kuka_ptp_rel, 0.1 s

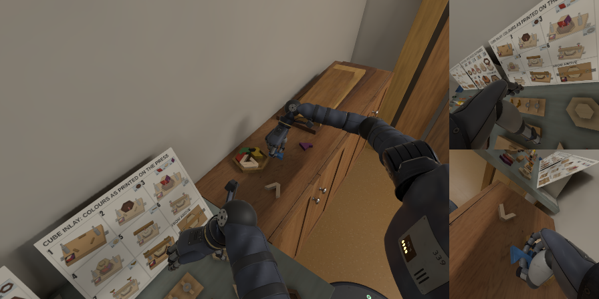R joints -27 66 37 86 102 -80 -65, 378 -556 873, 0 1 -100, 69 72 1, 4, tips 18 33 106, 19 59 108, 7 45 62, -10 43 56, -22 42 51. L joints 106 18 -95 88 70 -78 73, 610 7 1055, 0 0 -100, -100 0 0, 96, tips 15 12 123, 21 -106 124, 4 -106 125, -13 -107 122, -28 -104 102. Torso joints 657. Camera 472 272 1651, 13 -74 -66, -99 -10 -8

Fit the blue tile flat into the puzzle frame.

R: PTP_REL {A1 -0.98, A2 0.87, A3 -1.10, A4 1.70, A5 -2.87, A6 5.81, A7 8.97}
R: GRIP(0.0)
L: PTP_REL {A1 -0.08, A2 0.03, A3 -0.06, A4 0.08, A5 -0.10, A6 0.07, A7 0.09}
SET_torso({t1 1.1})
